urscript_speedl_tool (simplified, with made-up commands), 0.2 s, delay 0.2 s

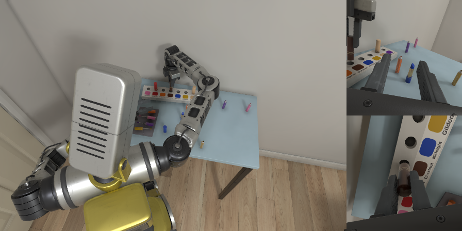R 18 902 809, 0 100 -1, 39 -1 -92, 18. L -90 850 617, 94 0 34, 34 -1 -94, 40. Base. Camera 999, 3 84 55, 100 -3 0

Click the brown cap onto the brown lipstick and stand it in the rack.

right: speedl(in_tool([0.003, -0.001, 0.005, 0.00, 0.00, 0.00]), a=5)
right: rq_move(255)
left: speedl(in_tool([0.000, 0.000, 0.000, 0.00, 0.00, 0.00]), a=5)
left: rq_move(162)
set_base([0.000, 0.000, 0.00])
